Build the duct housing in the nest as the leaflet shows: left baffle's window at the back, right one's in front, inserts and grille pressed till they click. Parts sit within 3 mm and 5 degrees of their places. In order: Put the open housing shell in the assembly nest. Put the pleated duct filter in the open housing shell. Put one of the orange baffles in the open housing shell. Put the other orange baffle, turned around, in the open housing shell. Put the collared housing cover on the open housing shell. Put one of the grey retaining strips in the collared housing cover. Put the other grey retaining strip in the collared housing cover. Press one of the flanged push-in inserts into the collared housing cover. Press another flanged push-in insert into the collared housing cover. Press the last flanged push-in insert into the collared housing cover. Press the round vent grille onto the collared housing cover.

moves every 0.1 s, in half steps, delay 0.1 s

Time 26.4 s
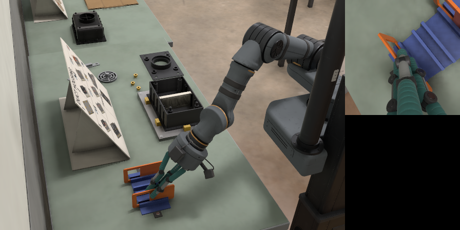C537 R488734464441578480468500595008e562632506

R501446504
R503438518
R508442533
R513446559
R518450582
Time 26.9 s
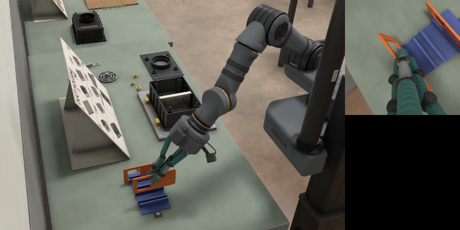C537 R489720469441578480468500595008e564621510

R521458594
R522466598
R522472598
R522476598
R523478600
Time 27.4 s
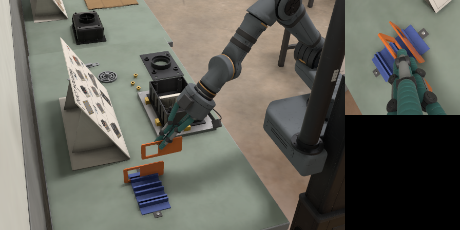C537 R494710495441578480468500595008e574611528

R523482602
R521484602500502500500
R523484600
R523486600e533492549
R521488602e529488550
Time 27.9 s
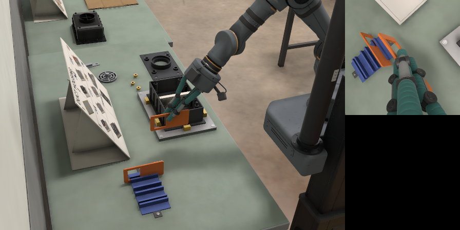C537 R501705525440578480469500595008e590608545

R519492603e528492548
R523496602e526496547
R523496602e522502546
R523500600
R520506598
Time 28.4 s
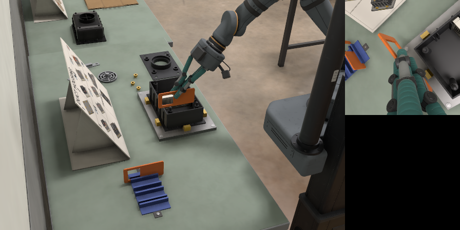C537 R506703550440578480469500595008e595608555

R519512588
R512516563
R508518535502502499500
R503512516
hold
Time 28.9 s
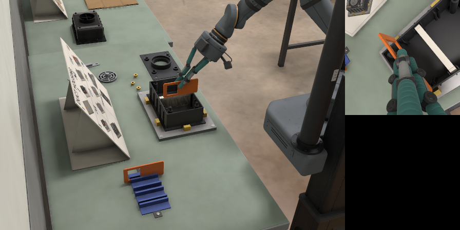C537 R510707567440578481469500595008e597611565

hold
hold
R501520496498498501500
R501542496496498499500
R499548498
R500544500
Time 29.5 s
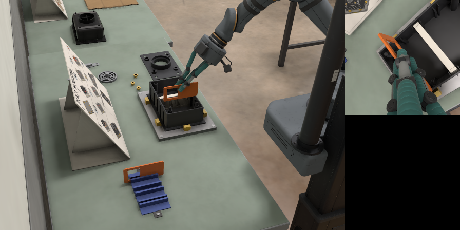C537 R510713566441578479468502595008e595616566

R500542500
R500542500
R499542498
R500542500
R502538499
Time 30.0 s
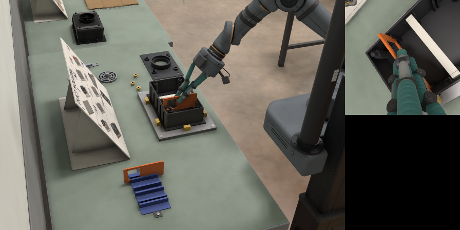C537 R509723566441578479468501595008e592623567

R502532499
R502518499
hold
hold
R500500500500500500520
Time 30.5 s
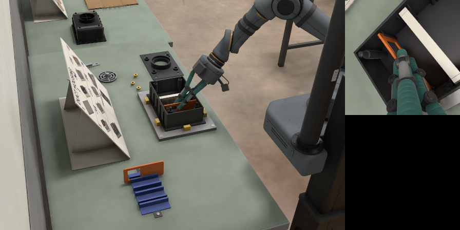C537 R510730566441578479469501595008e591629567

hold
hold
hold
hold
hold
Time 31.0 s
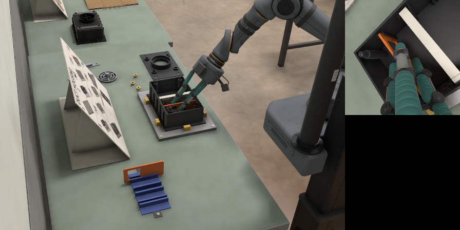C537 R510730566441578479469501595028e591629567

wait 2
R500476500
R500450500
R500430500
R499426496
R493442481501498496500
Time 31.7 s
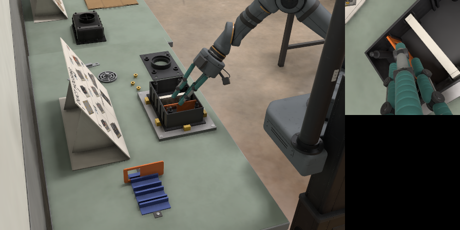C537 R510720567440578480469501595028e594622566

R487464462502498491500
R476480438502500485500
R468488418505500480500
R463494407506500477500
R462498403505500476500
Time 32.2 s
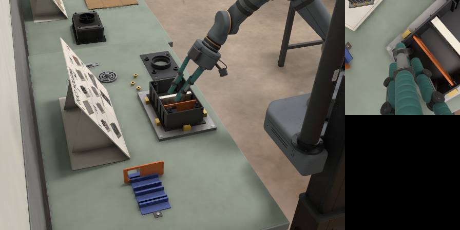C537 R506710554449583480468503595028e587610560

R463502402507500475500
R465504402508500477500
R465506400510502476500
R463508402510502476500
R462510405510500476500
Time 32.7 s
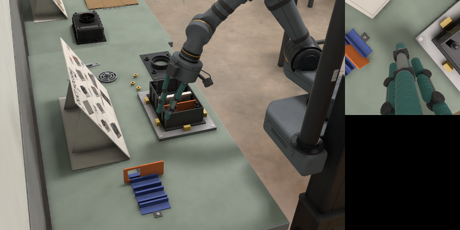C537 R496711528468594486469504595028e566604543

R465514406510500476500
R466516406510500478500
R466518406510500478500
R468522411511500480500
R471528423510500483500
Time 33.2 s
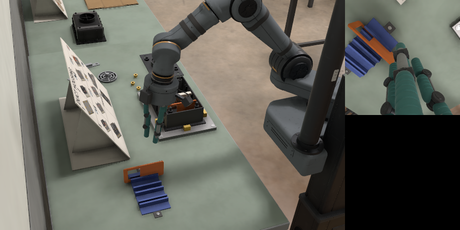C537 R487714502490599494470503595028e544612521

R480530445507500488500
R489526470
R495514489500500500500
hold
hold
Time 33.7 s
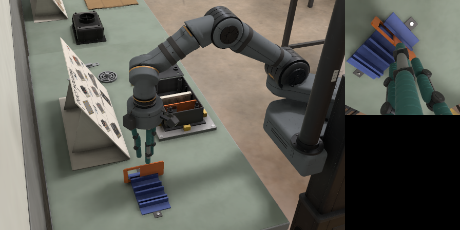C537 R482721490500600500470500595028e533623508

hold
R502518501500498500500
R503534503
R501546504
R500548500
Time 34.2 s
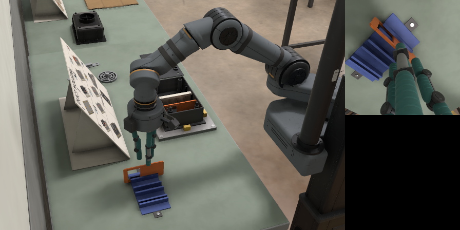C537 R483724490500600500469500595028e532624508

R500546500
R500538500
R500522500
R500508500
hold
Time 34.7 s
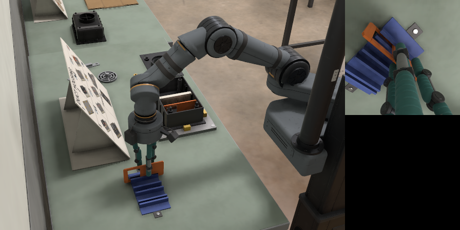C537 R483735490501600500469500595028e530629507

R500500500500500500472
hold
hold
hold
hold
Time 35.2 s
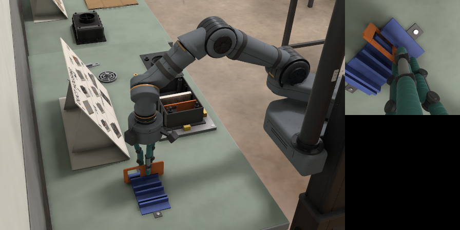C537 R483735490500600500469500595011e530629507

hold
hold
hold
hold
hold
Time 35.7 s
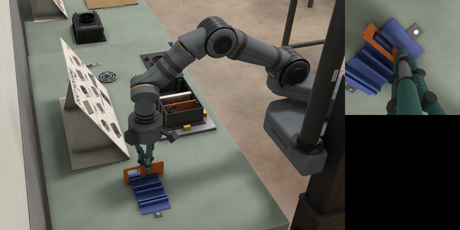C537 R483735490500600500469500595008e530629507

R500472500
R501446502500496500500
R509436510500482500500
R518440518501466498500
R524448526501452498500
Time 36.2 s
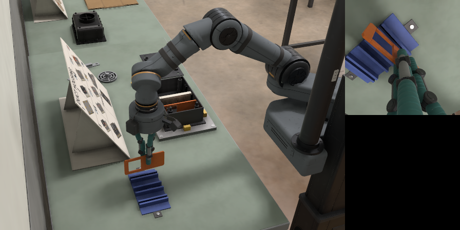C537 R484724491500600499460500592008e533624509

R528456533502440499500
R533464536500434500500
R535470536499434498500
R533474534501434498500
R531476535501434498500
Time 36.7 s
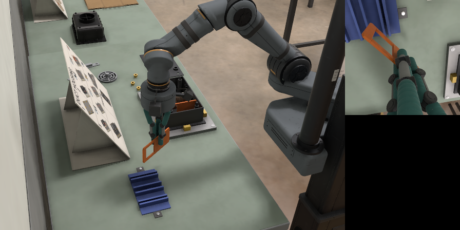C537 R492713500499600500417500555008e542614516

R531478535501434498500
R533478536502434499500
R533480536502434499500
R533482534501434498500
R530486533501436498500
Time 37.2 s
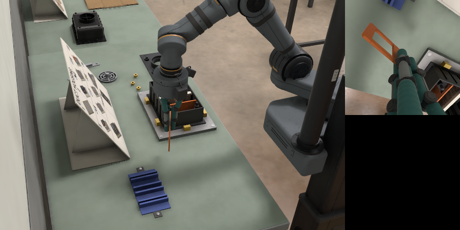C537 R501708510499600501400499496008e551608524

R531486535499434498500
R531488535500434500500
R530492533502438499500
R524500524501452498500
R515504516501468498500
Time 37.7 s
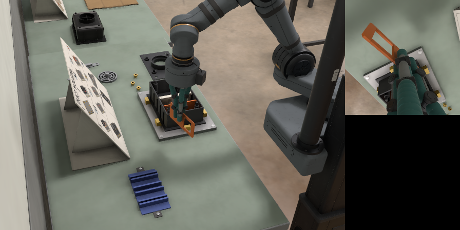C537 R509705519499600501421500438008e560603531

R507504508500484500500
R503502503500496500500
hold
hold
hold
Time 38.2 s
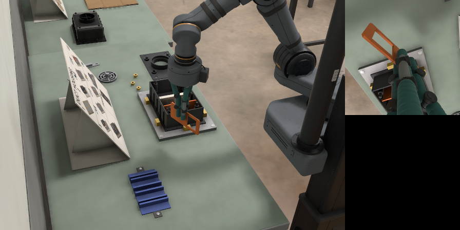C537 R510705521500600501426500433008e561603532

B502500502
B506500506
B511500511
R498500501 B516500515
B521499519
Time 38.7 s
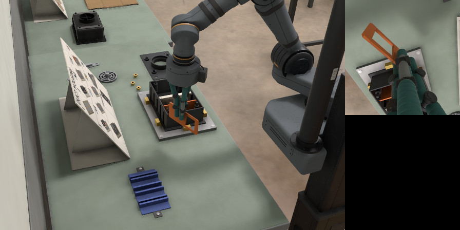C537 R509705521500600501427500432008e560603533

B526498523
B531498526
B535498530
B539497534
B543495538
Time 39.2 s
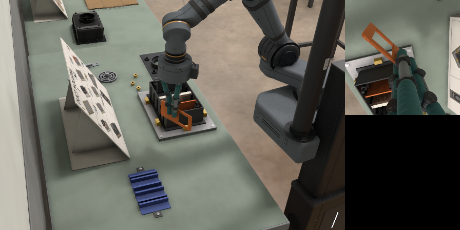C537 R502705524500600501434500425008e552603541

B548492541
B552490544
B556489547
B559486549
B561482551
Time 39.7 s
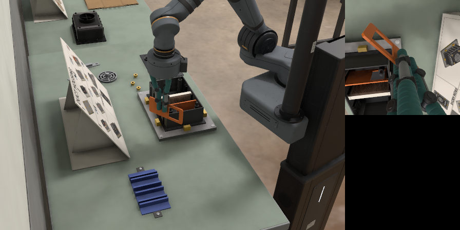C537 R493705532500600501449500414008e538603558

B563479553
B565476555
B566473556
B566469557
B565465558
